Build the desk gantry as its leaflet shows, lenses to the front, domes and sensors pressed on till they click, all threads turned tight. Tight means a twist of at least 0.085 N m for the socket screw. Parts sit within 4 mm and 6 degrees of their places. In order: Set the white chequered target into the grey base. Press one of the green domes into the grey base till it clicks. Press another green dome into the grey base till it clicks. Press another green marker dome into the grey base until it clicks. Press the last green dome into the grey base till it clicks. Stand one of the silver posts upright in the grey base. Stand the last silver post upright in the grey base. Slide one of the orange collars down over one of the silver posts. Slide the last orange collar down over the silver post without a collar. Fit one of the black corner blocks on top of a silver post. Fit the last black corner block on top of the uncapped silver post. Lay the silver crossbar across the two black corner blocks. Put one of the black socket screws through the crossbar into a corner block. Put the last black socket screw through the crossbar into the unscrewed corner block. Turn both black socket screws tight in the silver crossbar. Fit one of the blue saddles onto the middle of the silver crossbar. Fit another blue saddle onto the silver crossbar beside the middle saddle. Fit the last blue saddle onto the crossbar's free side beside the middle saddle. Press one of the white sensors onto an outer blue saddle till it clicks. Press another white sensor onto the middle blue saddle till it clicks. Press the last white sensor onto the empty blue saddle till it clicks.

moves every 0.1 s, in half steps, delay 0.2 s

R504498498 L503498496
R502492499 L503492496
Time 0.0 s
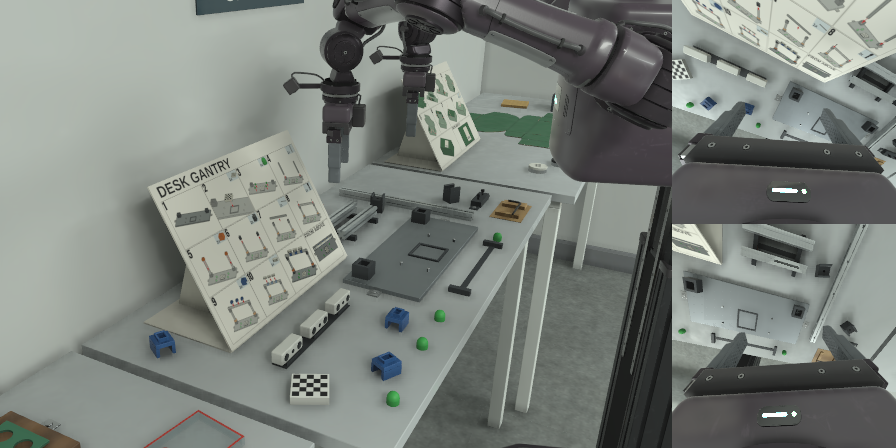C523 R543593609500600500514500599110e610504637 L502595537500600500514500599110e533512470

R501478497e495478498 L501478497e501484506
R503462496e495462498 L502464499e500466504
R503454496e495454498 L504456498e500458504
R504456498e495456498 L504458495e500462504
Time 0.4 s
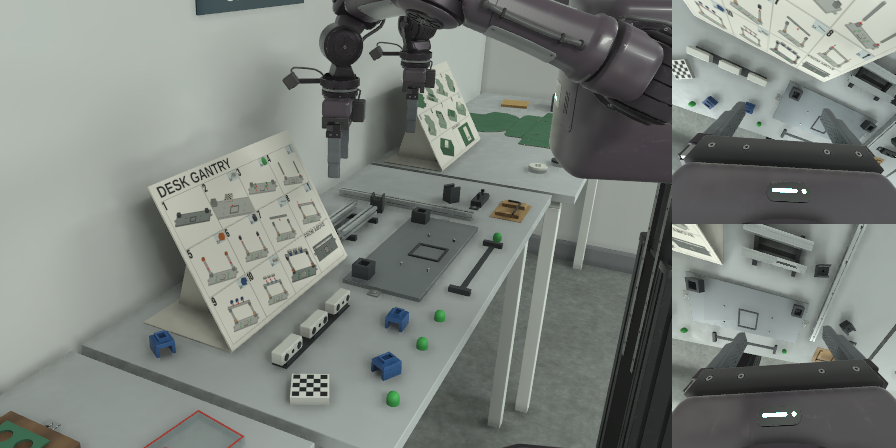C523 R543590609500600500514500599110e610502637 L502591537500600500514500599110e533510470

R502466499e493460499 L503466496e498466505
R501482497 L501482497
L502496499
hold
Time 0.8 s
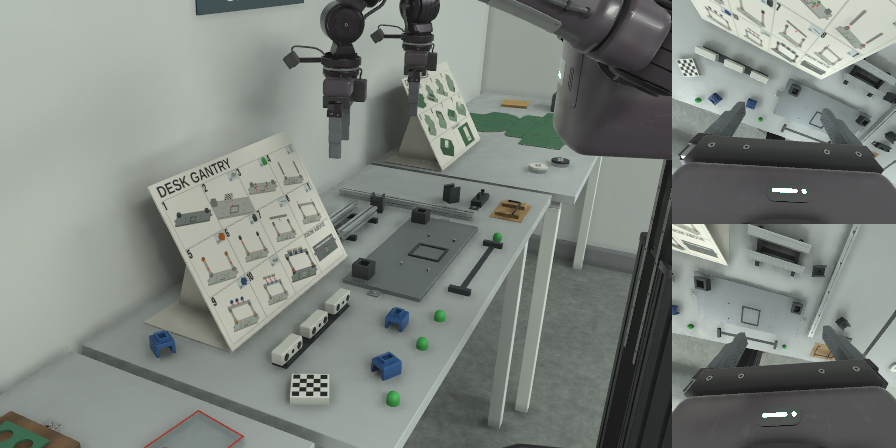C523 R543582609500600500514500599110e609492637 L502583536500600500514500599110e533500470

hold
hold
hold
R504498498 L501498493
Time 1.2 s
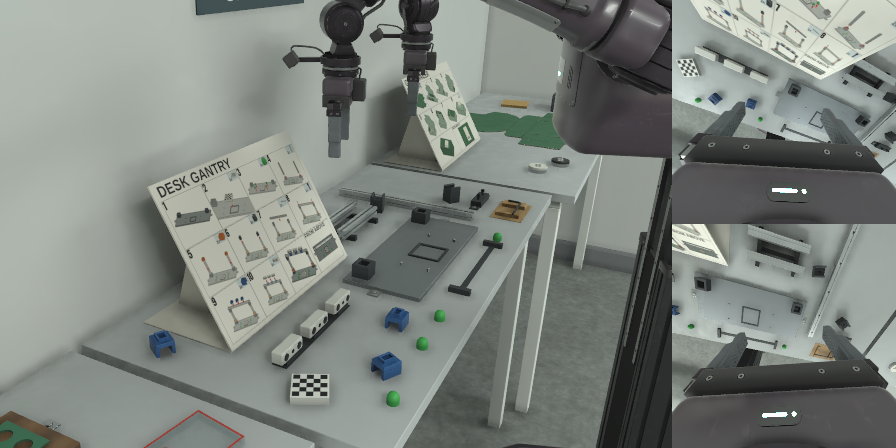C523 R543582609500600500514500599110e609492637 L502584537500600500514500599110e533500470

L497500486
L493502477
L486504464
L482506451501500502500
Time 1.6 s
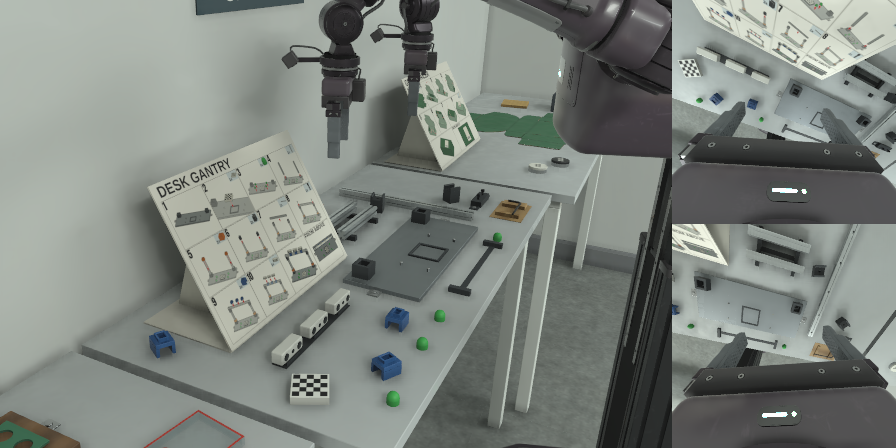C523 R543582609500600500514500599110e610492637 L501584534500600500514500599110e533501468

L478510439
L477512429
L478514417501500502500
L479518405e498522427
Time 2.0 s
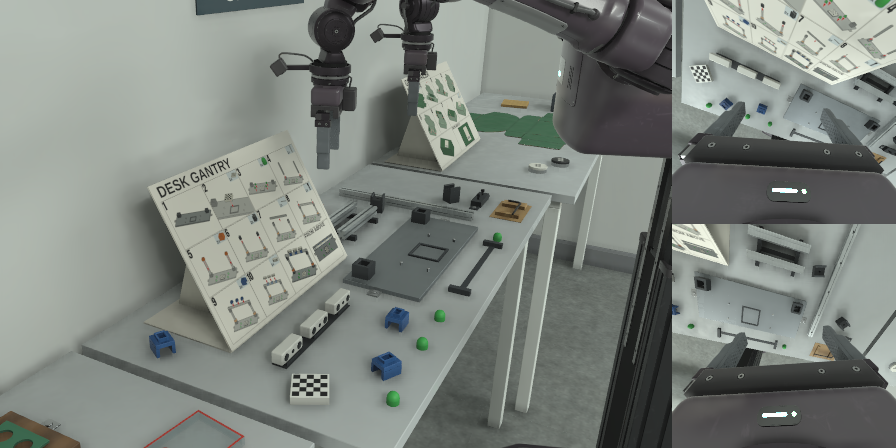C523 R543582609500600500514500599110e610492637 L496586522500600500514500599110e532502458

L484522398e503528422
L489526391
L496528387
L506532385
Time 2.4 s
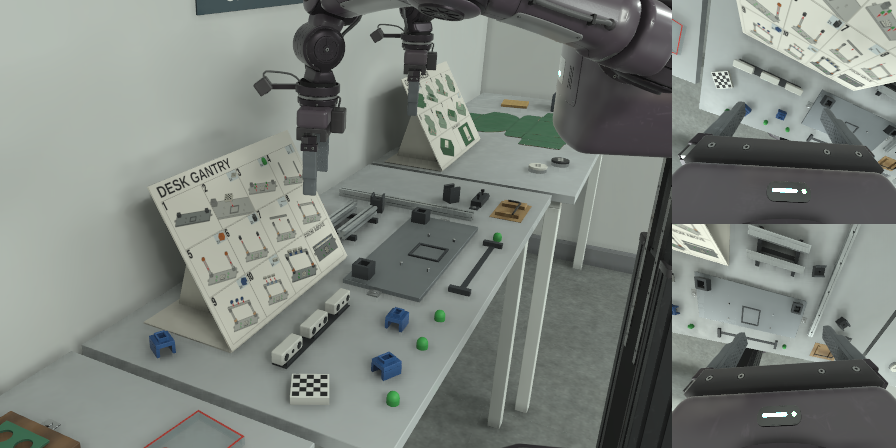C523 R543582609500600500514500599110e610492638 L492590503499600501514499599110e532505444

L514534383
L521536384e539532415
L529536386e546538418
L537534391
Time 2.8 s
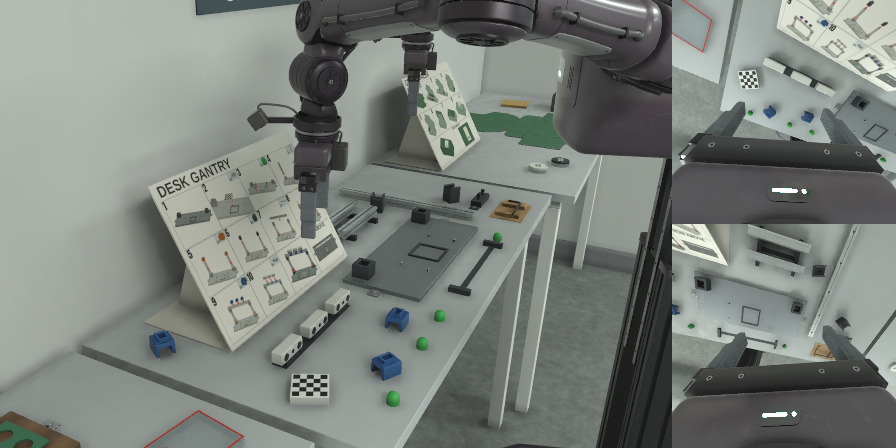C523 R543582609500600500514500599110e610492638 L494599474499600501514499599110e541512419

L545534398499500498500
L550532409
L552530417
L552528426
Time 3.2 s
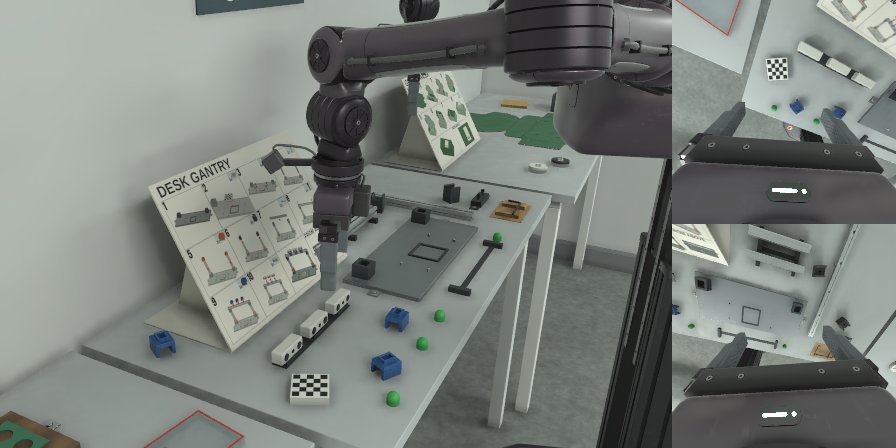C523 R543582609500600500514500599110e610492638 L503607452499600501514499599110e555518402

L553526437
L550522445499500498500
L546518454
L540514464
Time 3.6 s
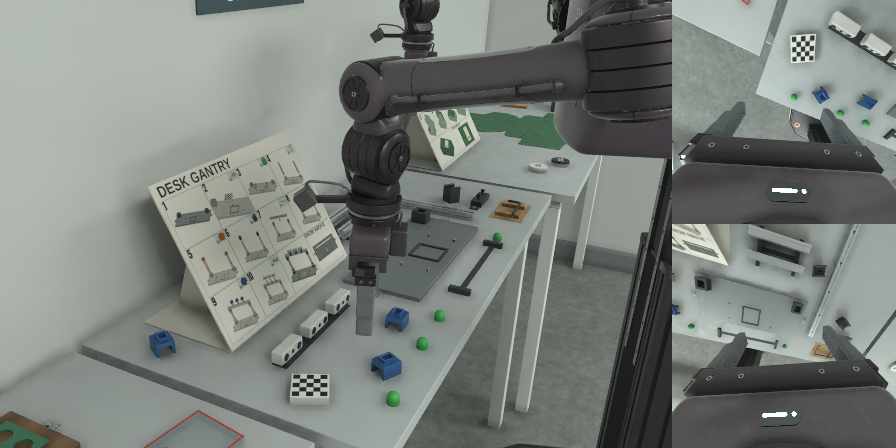C523 R543582609500600500514500599110e610492637 L514613437500600501514499599110e569523393

L536510473
L528508479
L520504486
L511502495
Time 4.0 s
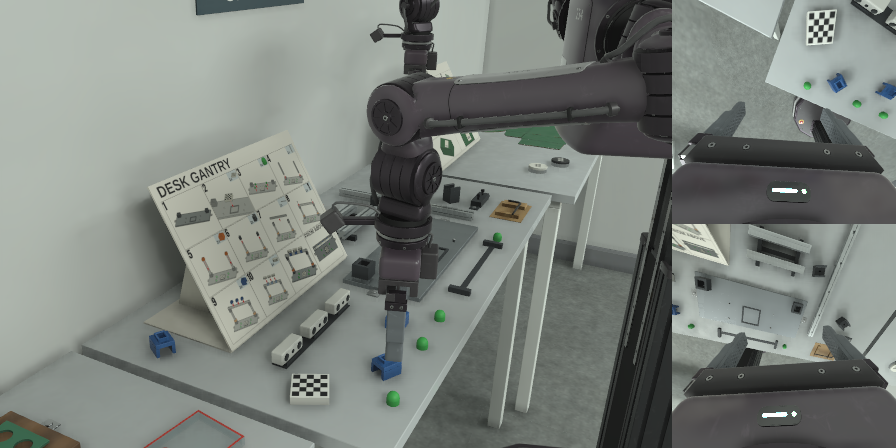C523 R543582609500600500514500599110e609492637 L522616431500600500514500599110e578526389

hold
hold
hold
hold
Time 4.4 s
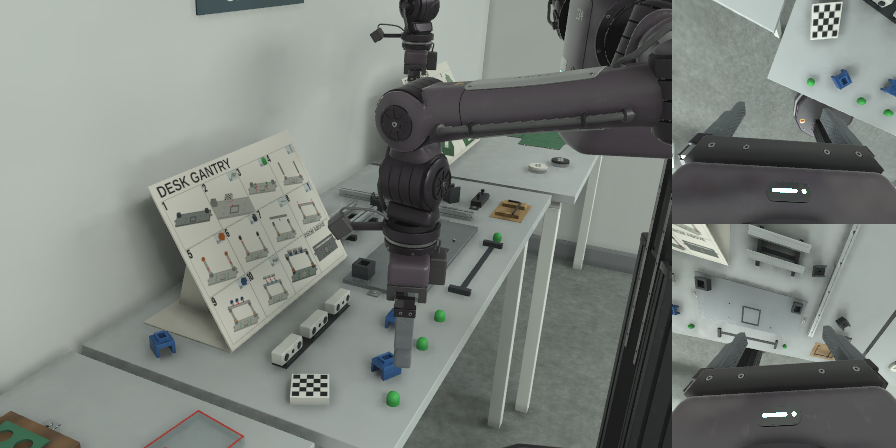C523 R543582609500600500514500599110e609492637 L523616430500600500514500599110e579526388

hold
hold
L504496500
hold
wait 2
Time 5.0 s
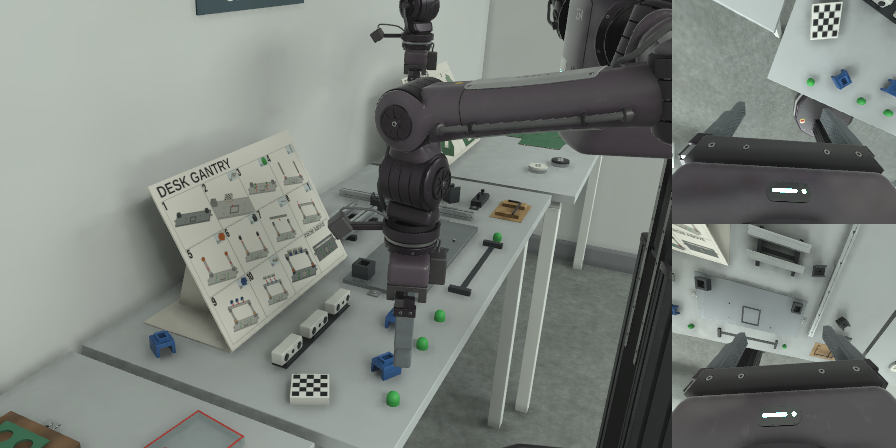C523 R543582609500600500514500599110e609492637 L523616430500600500514500599110e580526388

hold
R505498504
R505498509501502502500
R506498515501504502500e504498500
R508500520501506502500e512496501
R508500525501508502500e514498502
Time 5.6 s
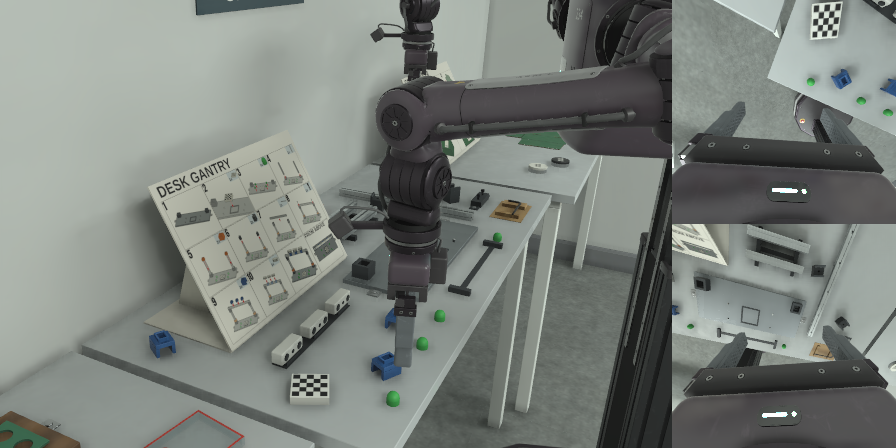C523 R544582610500600500514500599110e610493638 L523616430500600500514500599110e580526388

R510500529502510504500e519502502
R513500534502510504500e521504502
R516502535502510504500e524506503
R516504537499512503500e525508505
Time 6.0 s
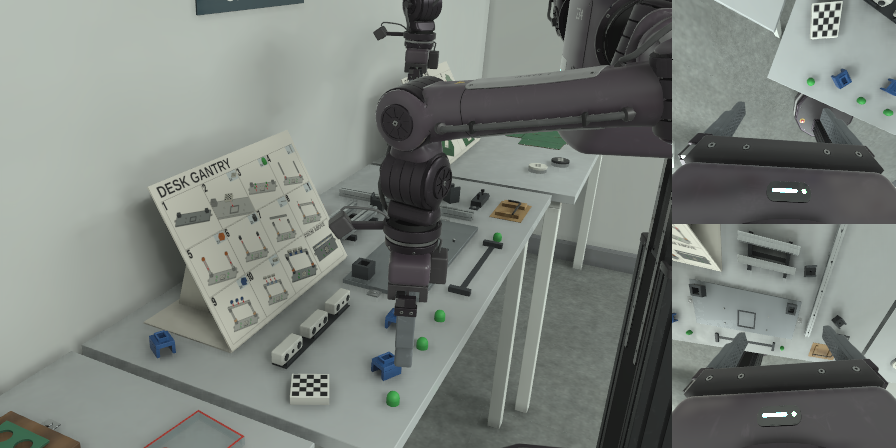C523 R545582615498600501520499598110e614493638 L523616430500600500514500599110e580526388

R519506537499512503500e528512506
R521508536499512503500e530514505
R521512532499512503500e528516506
R522516529497512504500
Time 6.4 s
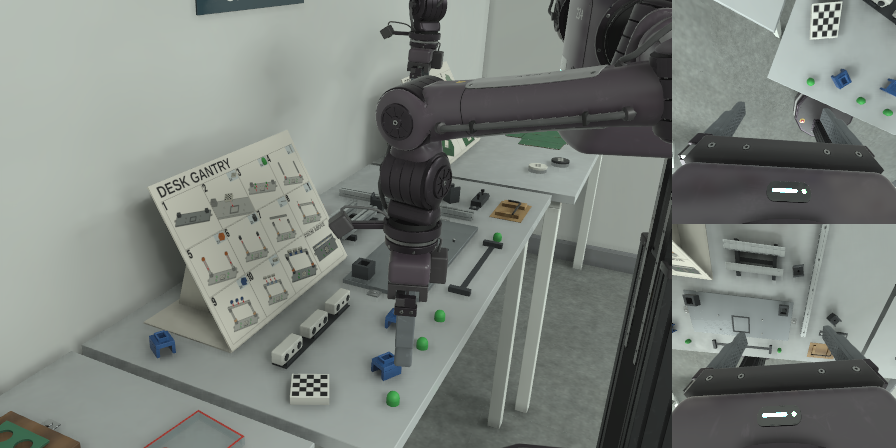C523 R548583624496600501530500596110e623497640 L523616430500600500514500599110e580526388

R523520527497510504500
R522524520495510503500e523528506
R521526514495508503500e522538509
R518530509495506503500e521542510
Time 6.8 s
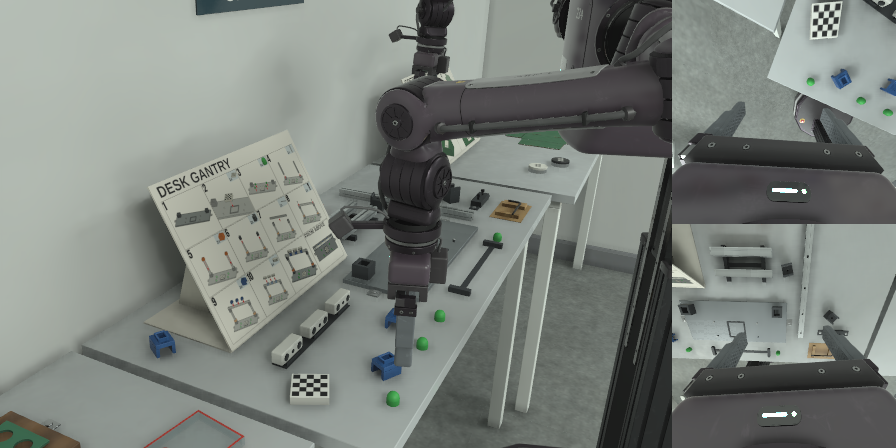C523 R552586630493600499537503593110e628500641 L523616430500600500514500599110e580526388

R515532503494506501500e512544510
R513534498494504501500e505548509
R507536492494500501500e505546509
R504536487495498498500e494544510
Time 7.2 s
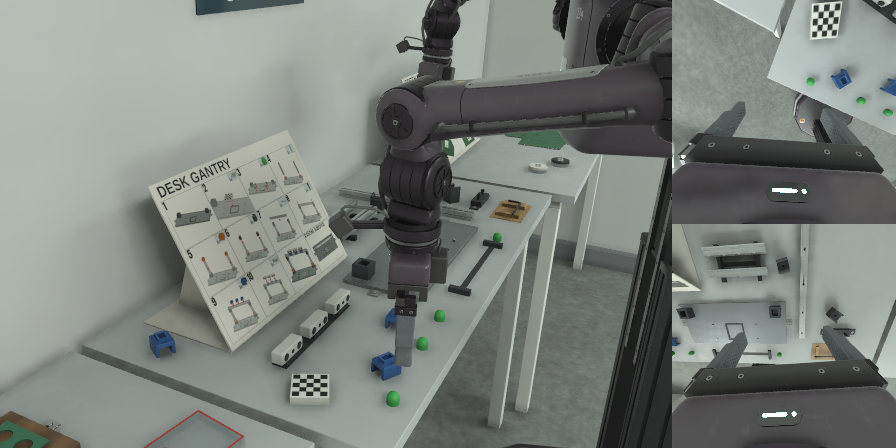C523 R556593632492600495542508590110e633508643 L523616430500600500514500599110e580526388

R503536483495498498500e488540508
R499534480496496500500e490538507
R498532479497492499500e488536508
R495528478497492499500e479532506
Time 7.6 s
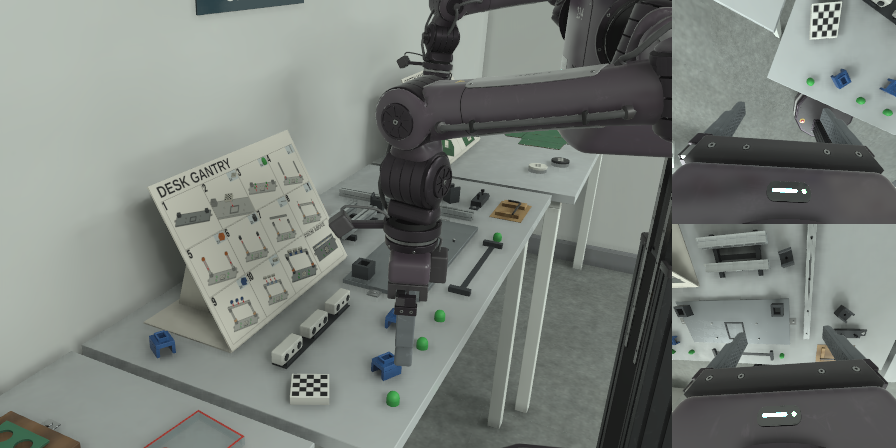C523 R556602630492599490541512590110e633517644 L523616430500600500514500599110e580526388

R495528478499492498500e476526506
R494524479499490498500e473522505
R493522481502488499500e473520505
R493518486504488498500
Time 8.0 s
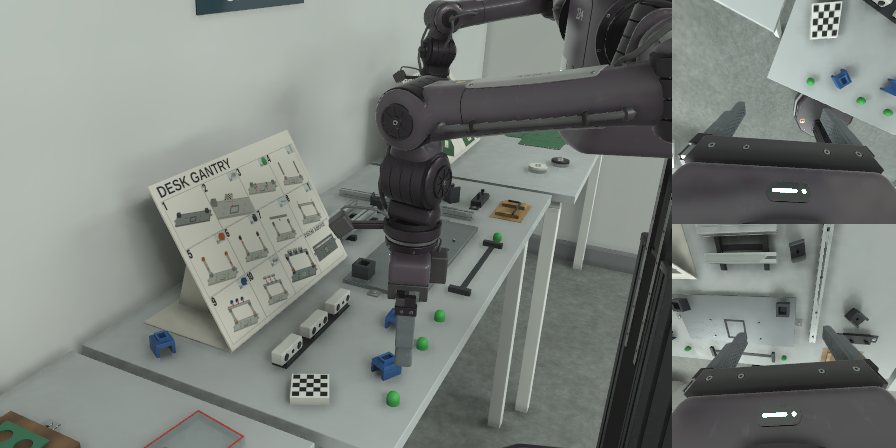C523 R555609624494599488535514593110e628525646 L523616430500600500514500599110e580526388

R494514488504488498500
R495512491504490498500
R495510494505490497500e476508501
R495508496508490498500e476506501
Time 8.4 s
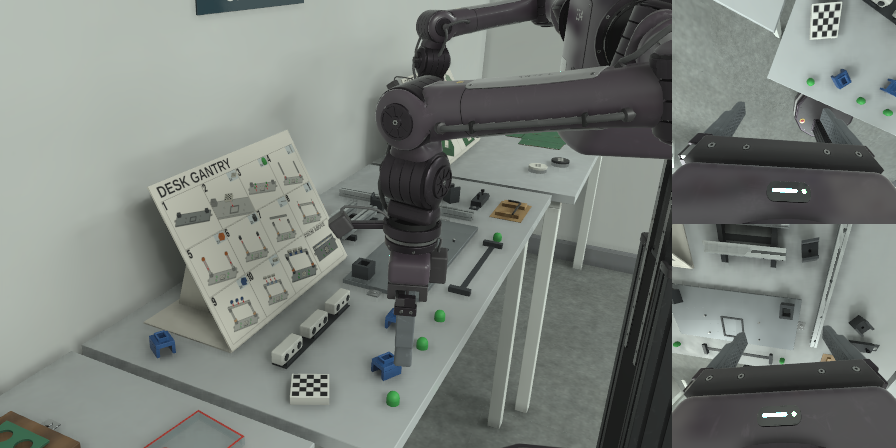C523 R553613621497599489527511596110e624528646 L523616430500600500514500599110e580526388

R497508499506490499500e479506502
R496506502506492499500e480506501 Le496508500
R496502505506494499500
R497500504506494499500
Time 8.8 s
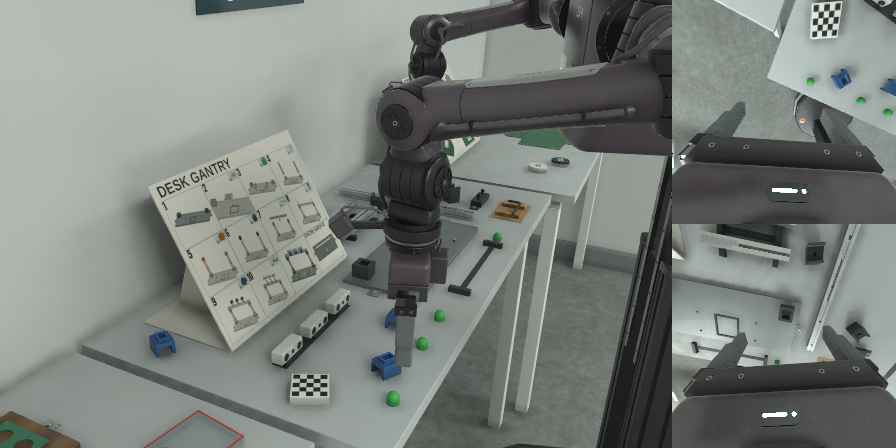C523 R551615621499600493520507598110e620529646 L523616430500600500514500599110e580525388

R500500504506494499500
R500500504504496500500
R502500504504498498500
R501500502502498499500
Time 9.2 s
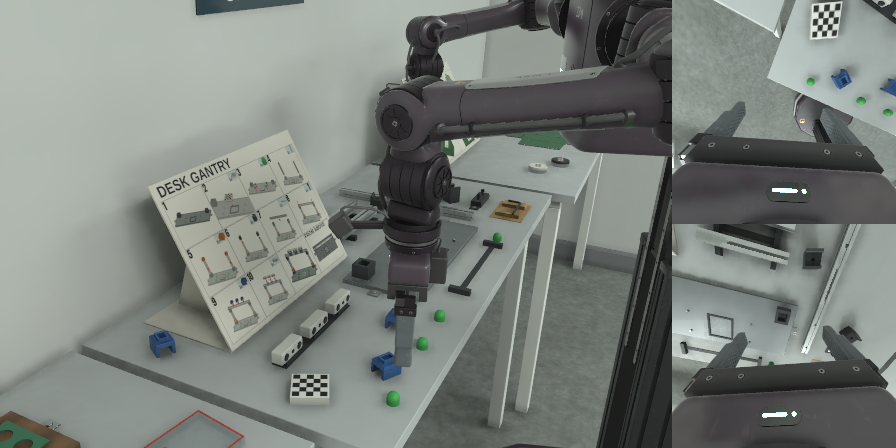C523 R550616622500600499515501599110e617530646 L523616430500600500514500599110e580526388

hold
hold
hold
hold
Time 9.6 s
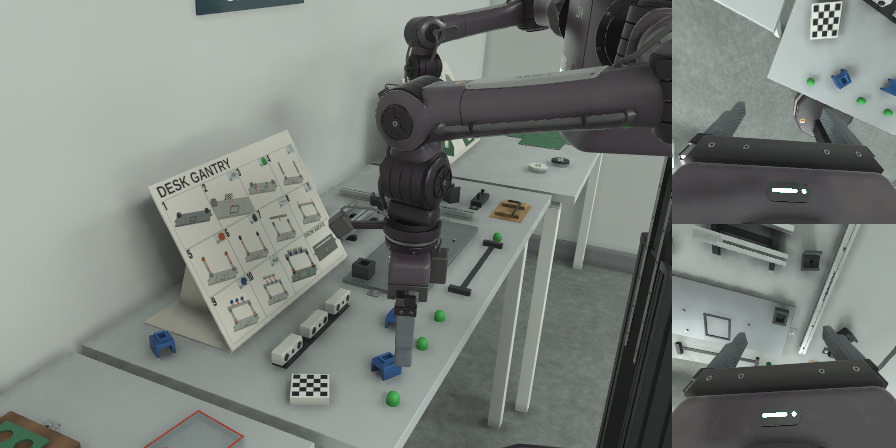C523 R550616622500600500514500599110e617530646 L523616430500600500514500599110e580526388

R504498500
Re495496503
Re491490500
R502498499
Re493496499
Re491492500
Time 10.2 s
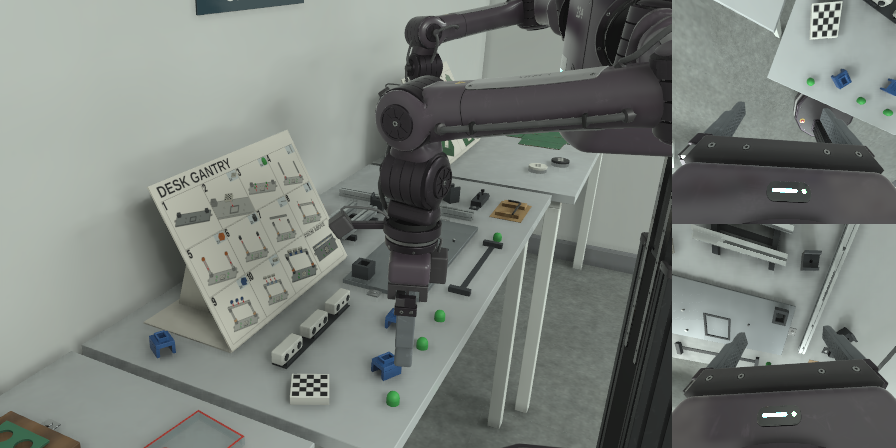C523 R550616622500600500514500599110e617529646 L523616430500600500514500599110e580526388

hold
hold
B500500498
B502500489
B506499474
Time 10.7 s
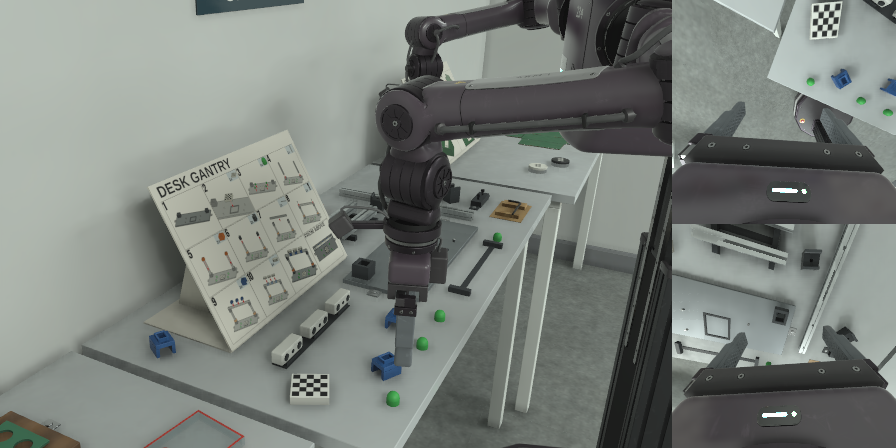C523 R550616622500600500514500599110e617529646 L523616430500600500514500599110e580526388

B511498457
B513497445
L500500504497500499500 B515496438
L504498503 B515496436
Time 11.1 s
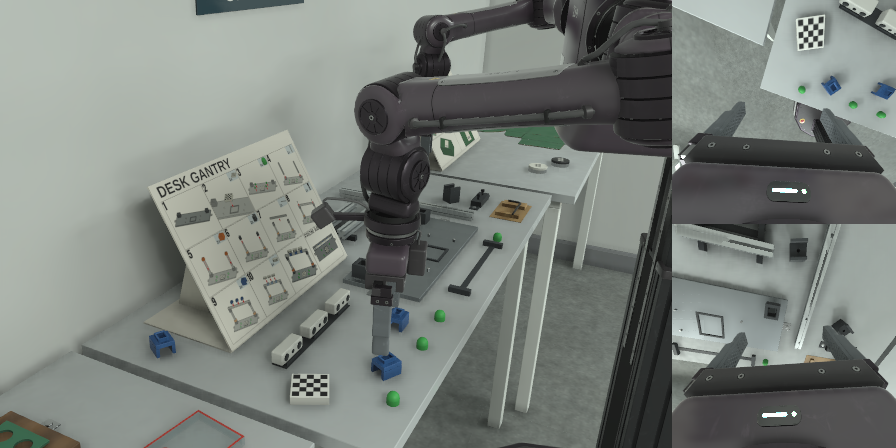C523 R557615628500600500522500598110e624529648 L515616438500600501521499598110e568526393

B514497440
B512498449
B509498462
B505499478
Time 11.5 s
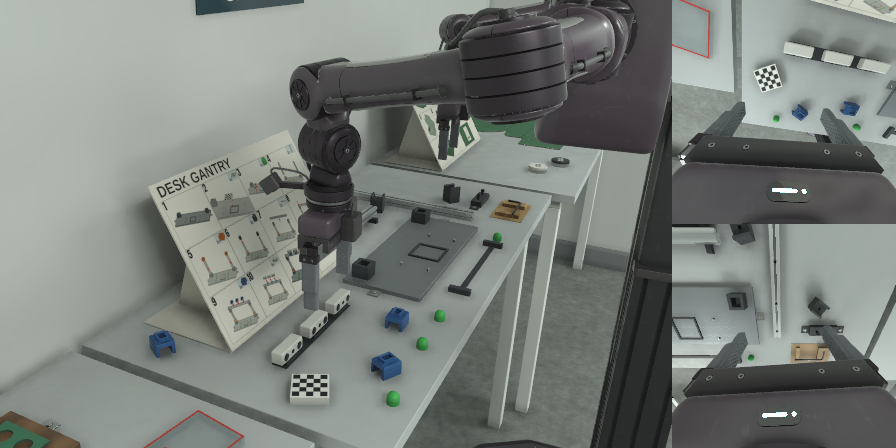C523 R573616643500600499540500592110e644529648 L496616465501600499540501592110e540526410

hold
hold
hold
hold
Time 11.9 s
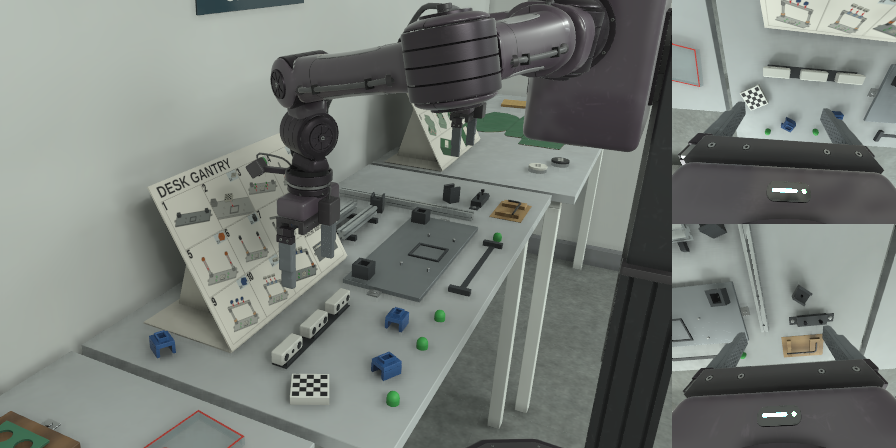C523 R581616648500600499547501588110e652529647 L491616476500600499546501589110e530526417

hold
hold
hold
hold
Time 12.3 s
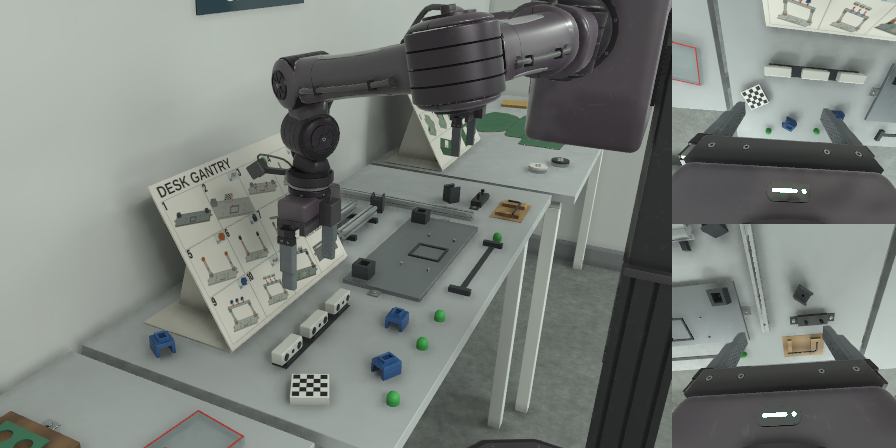C523 R581616647500600500547500588110e652529648 L491616475500600499546500589110e530526417

hold
L503506492500508500472
L502514486500518500500
L502524477500530500500
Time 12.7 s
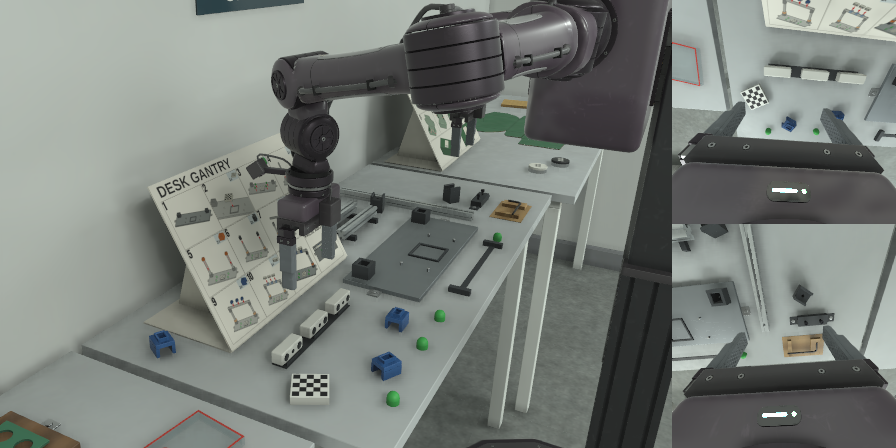C523 R581616647500600500547500588110e652529648 L491616475500600499546501589110e530526417

L503532467500542500500
L505542457500552500500
L505550453503560501500
L504552451503564501500
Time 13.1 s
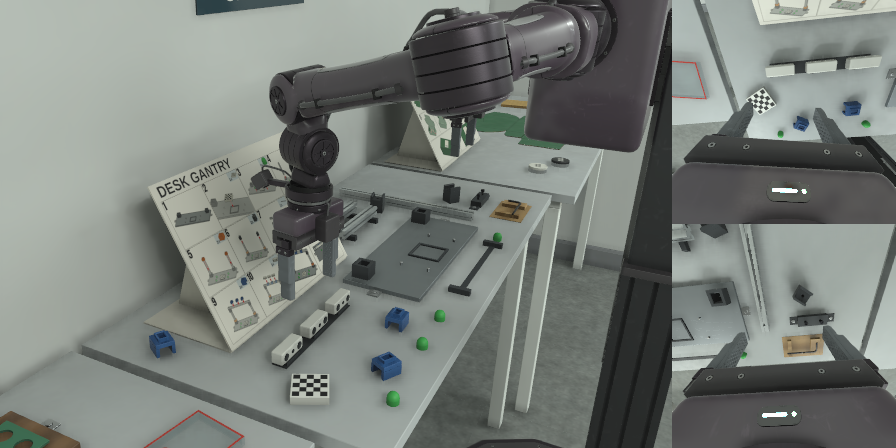C523 R581616647500600499547500588110e652529648 L491622469501600499569500573082e533527415

L504552451500564500500
L502552456500562500500
L503550458500556500500
L502544465501544502500
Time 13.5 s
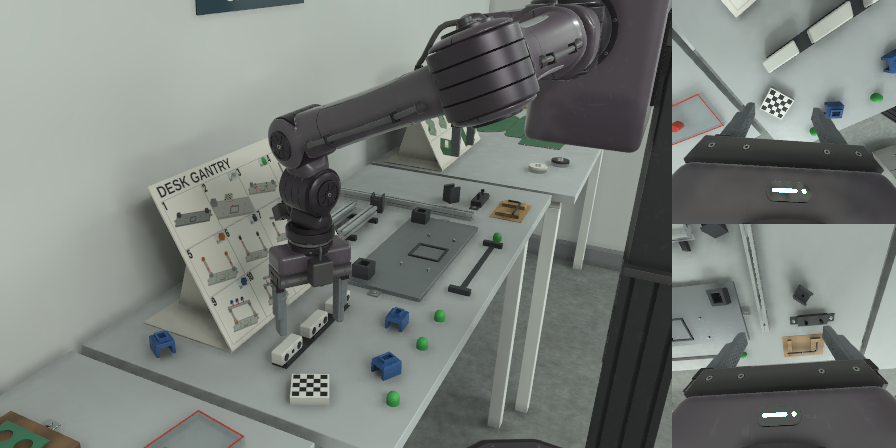C523 R581616647500600500547500588110e652529648 L492634459501600500595499533082e536528413

L503536476501532502500
L504526487500518500500
L502514495500508500500
L502506499
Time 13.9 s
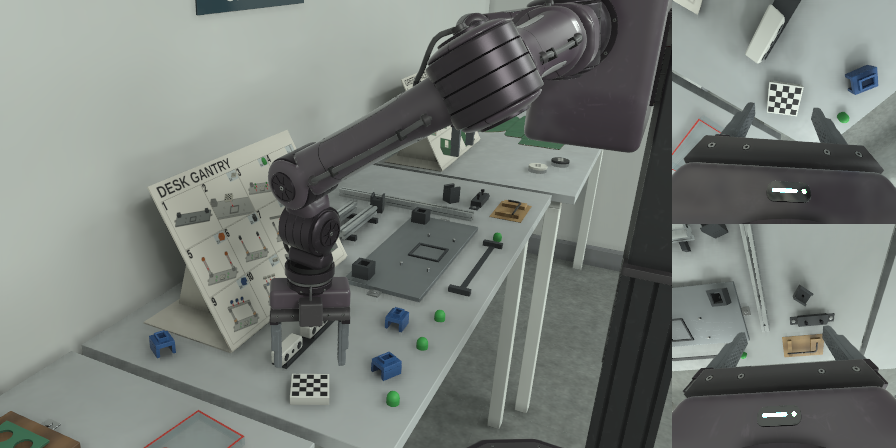C523 R581616647500600500547500588110e652529648 L492643452500600500600500504082e536529413

hold
hold
hold
L501506502
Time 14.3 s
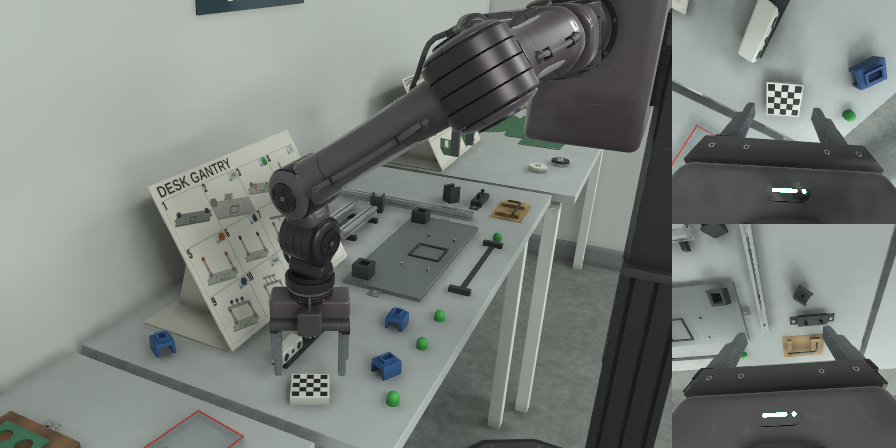C523 R581616647500600500547500588110e652529648 L492645452501600500600499501082e536529413

L500516504
L501528506501500502500
L503534505
L501528502
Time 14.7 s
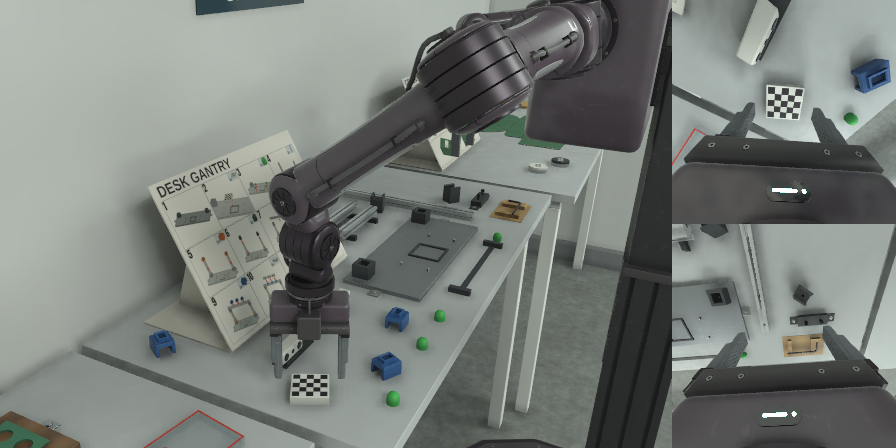C523 R581616647500600500547500588110e652529648 L492649453500600500600500501082e533530415

L502520499
L502510499
hold
hold
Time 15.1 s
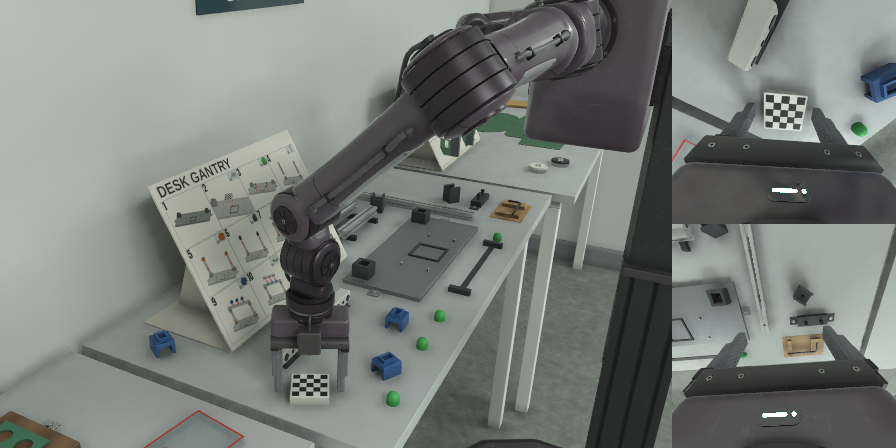C523 R581616647500600500547500588110e652529648 L492654453500600500600500501082e531531417

L503498501500500500460
L502498499500500500460
L502498499500500500460
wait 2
L502498499500500500460
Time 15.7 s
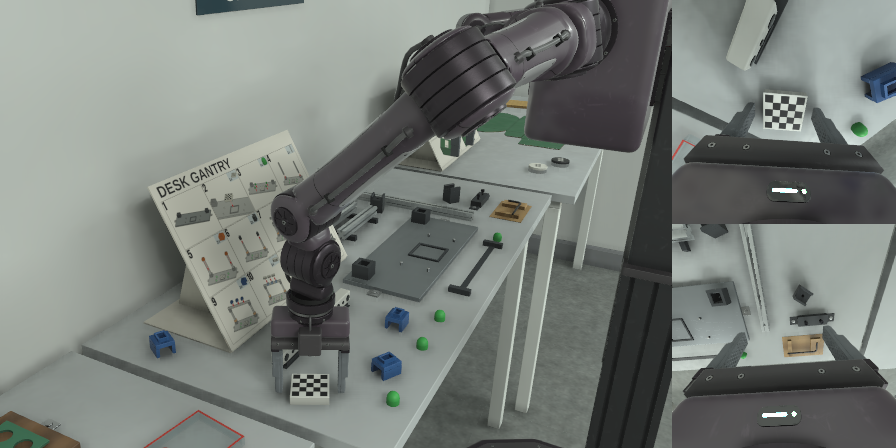C523 R581616647500600500547500588110e652529648 L492654453500600500600500501071e531531417

L502500499500500500460
L500500500500500500490
L503498501500500500490
L504490503500500500490
L505480504500502500500
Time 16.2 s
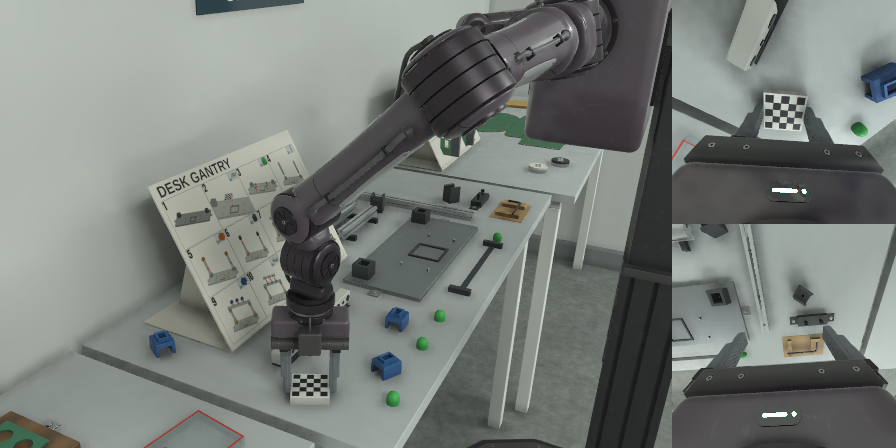C523 R581616647500600500547500588110e652529648 L492654453500600500600500501057e531531417

L511470517500510500500
L517464534501518502500
L528464555501526502500
L538470570500534500500
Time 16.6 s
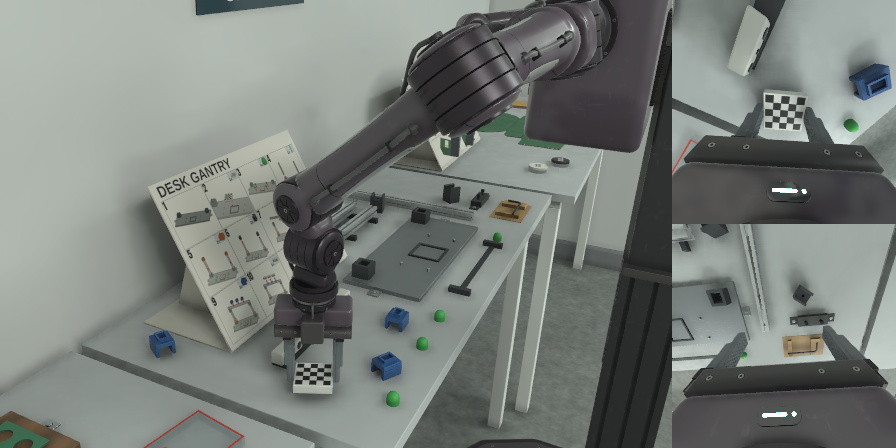C523 R581616647500600500547500588110e652529648 L494648457499600500600501494057e533530415

L542478582500542500500e464500527
L546486589499544498500
L546488591500544500500
L551494591500546500500
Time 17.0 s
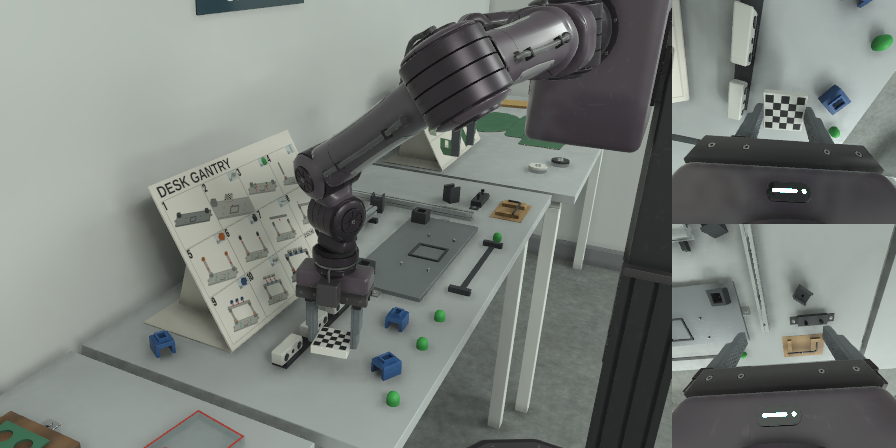C523 R581616647500600500547500588110e652529648 L501643472500600500595500468057e530530417

L548496590500546500500
L548496590502544499500
L548496590502544499500e444508583
L548498590500546500500
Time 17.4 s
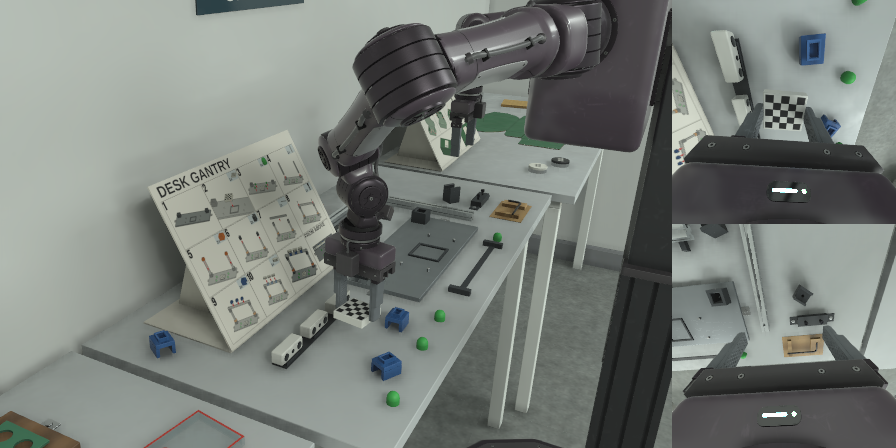C523 R581616647500600500547500588110e652529648 L513642495500600500576500434057e516533432

L546498591500546500500
L548500590500544500500
L546500591501544502500e468514613
L548498590502544499500e478510615
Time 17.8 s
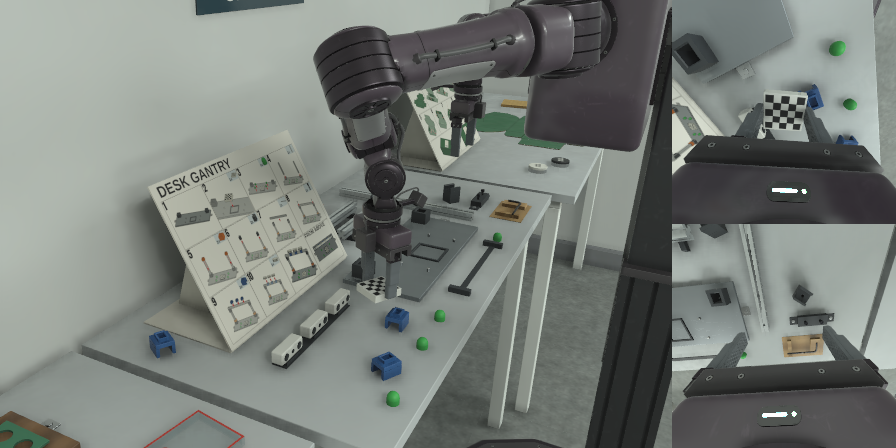C523 R581616647500600499547500588110e652529648 L523642516500600500548500412057e505536454

L547498588502544499500
L546498591502546499500
L548498590500546500500
L547498588501544502500
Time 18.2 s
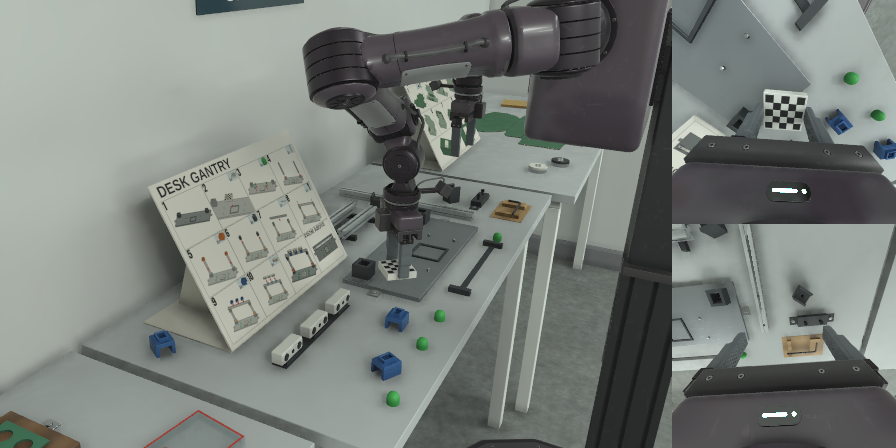C523 R581616648500600499547500588110e652529648 L532642534500600500520500402057e502538472

L547498588500544500500
L547498588502544499500e531500603
L546502585502544499500
L540504578503540501500
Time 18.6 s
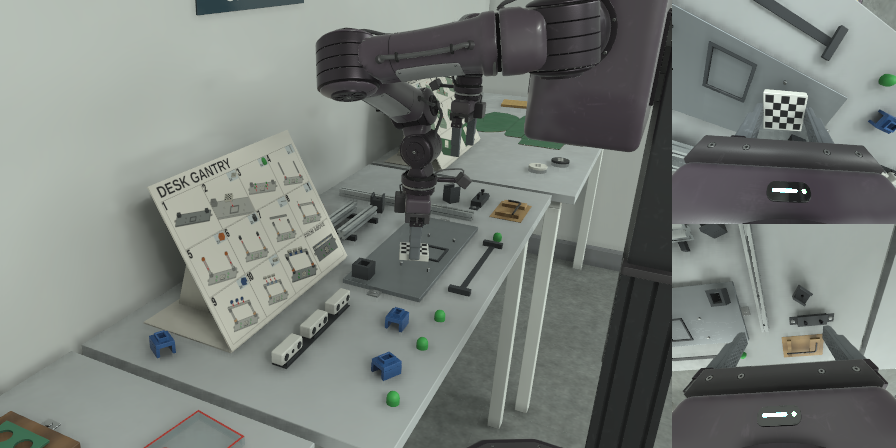C523 R581616648500600499547500588110e652529648 L544642557501600500481500402057e506540502

L535508563503532501500
L525512544500524500500
L513512525500514500500
L505510511
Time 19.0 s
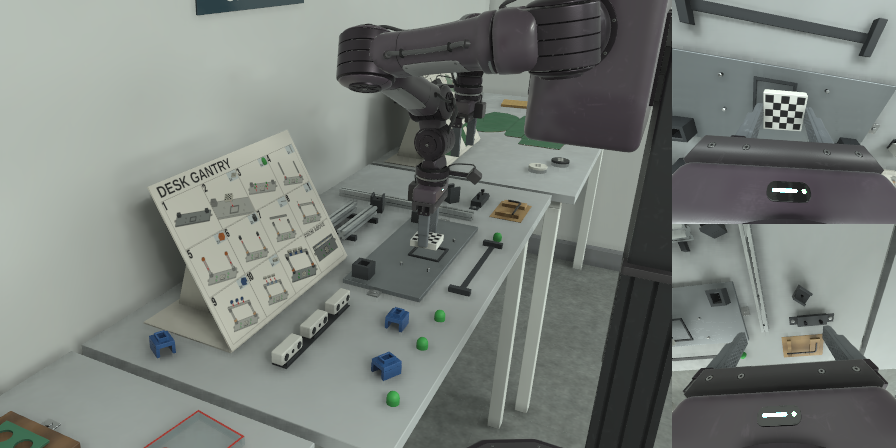C523 R581616648500600499547501588110e652529648 L552644571500600500456500410057e514541517

hold
hold
hold
hold
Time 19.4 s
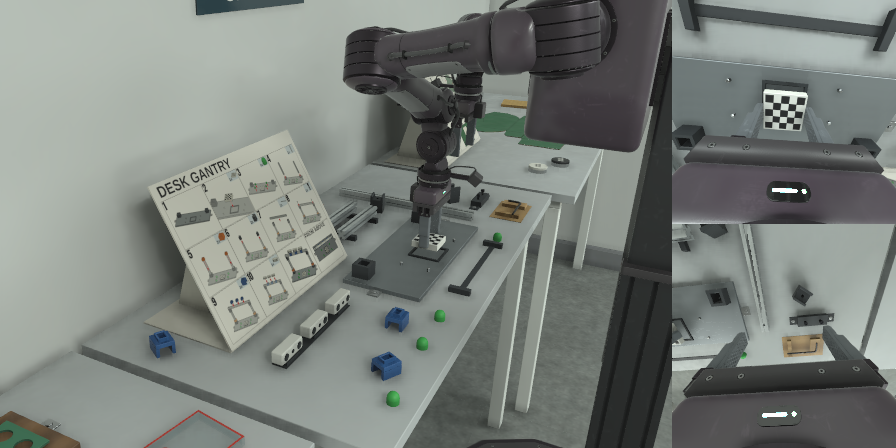C523 R581616647500600499547500588110e652529648 L552646573500600500455500411057e515542519

L501498497500502500500
hold
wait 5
L502506499
L504512498
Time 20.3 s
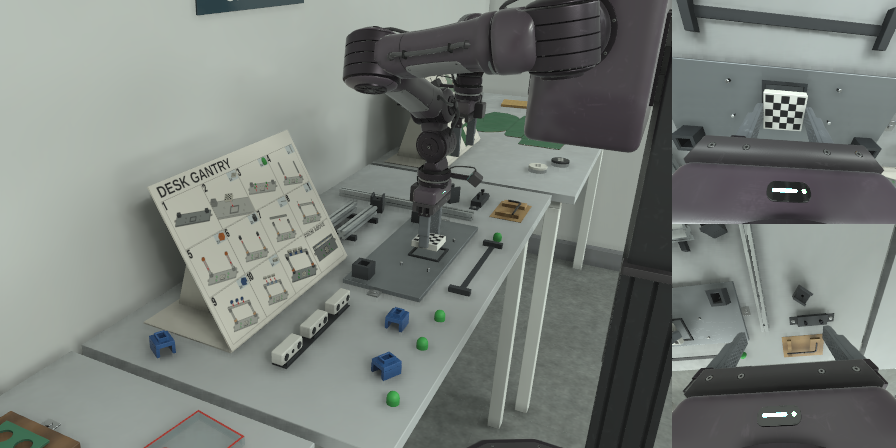C523 R581616647500600499547501588110e652529648 L552646573500600500454500411057e515542519

L504516498
L502516499501498502500
L502514499
L501510497
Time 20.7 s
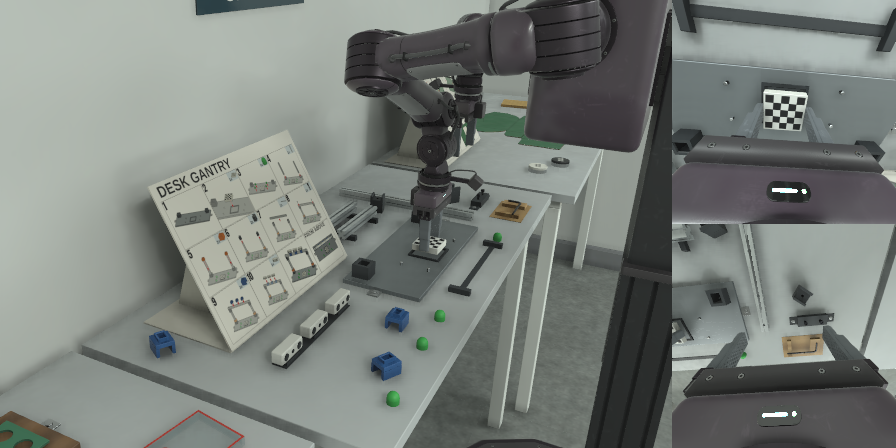C523 R581616647500600499547501588110e652529648 L553649573500600500454500411057e517544519

L499506498
L499504498
L501502497
hold
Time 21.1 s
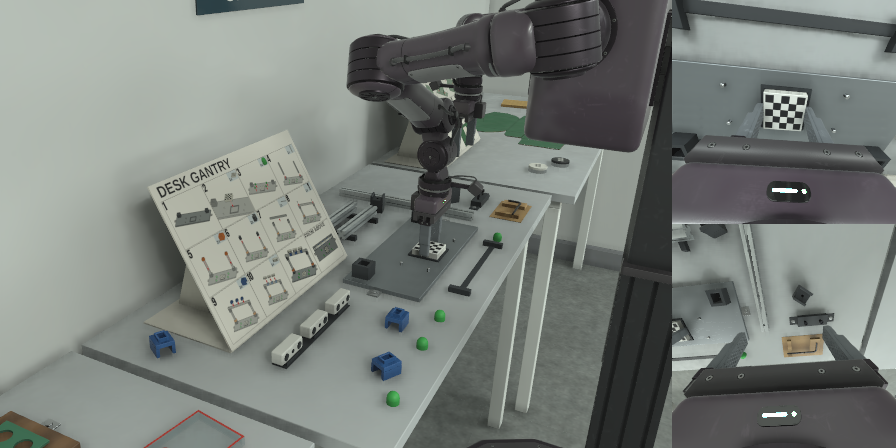C523 R581616647500600499547500588110e652529648 L553651573500600500455500411057e517545520

hold
L501500497500500500515
hold
hold
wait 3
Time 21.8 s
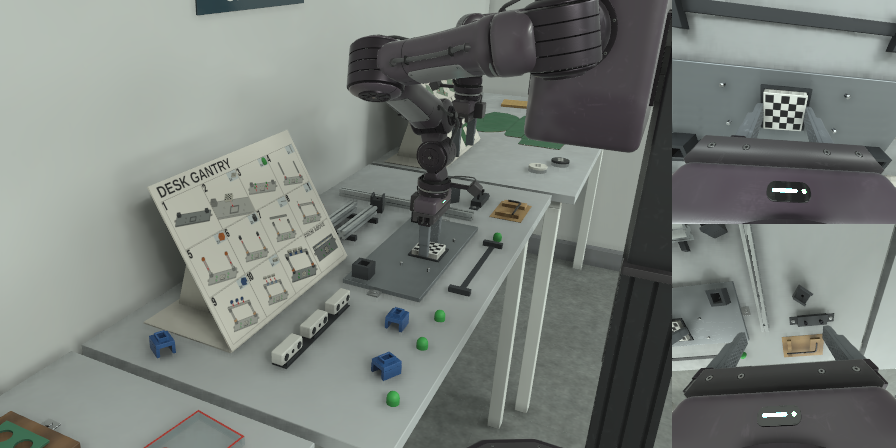C523 R581616647500600499547501588110e652529648 L553651573500600500455500411057e517545519

L501494497
L501484497
L500470491500506500500
L500460478500514500500
